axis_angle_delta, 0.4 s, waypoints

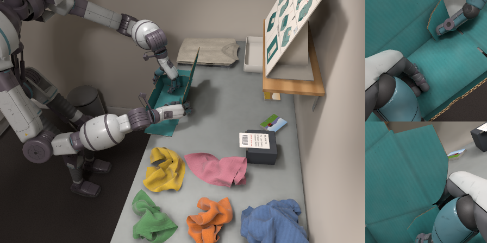R 751 1 840, 11 90 -43, 99 -10 4, 22, tips 21 35 153, 30 78 155, 6 78 154. L 625 127 839, -42 5 -91, -90 12 42, 63, tips 21 -16 154, 30 -99 154, 6 -100 155. Base. Camera 1023 -957 1728, -19 68 -71, 98 21 -7

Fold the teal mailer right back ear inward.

right position: 0.3 0.3 -0.2; rotation: 0.94 0.28 -0.20 0.3; gripper: 1.0; thumb: 0.0 1.0 -0.1; index: 0.0 -0.6 -0.2; middle: 0.0 -0.1 0.0
left position: 0.0 0.0 -1.1; rotation: 0.42 0.91 0.00 1.4; gripper: 7.5; thumb: -0.1 -0.1 0.0; index: 0.2 -2.7 -0.2; middle: 0.0 0.0 0.0
base: 0.0 0.0 0.0
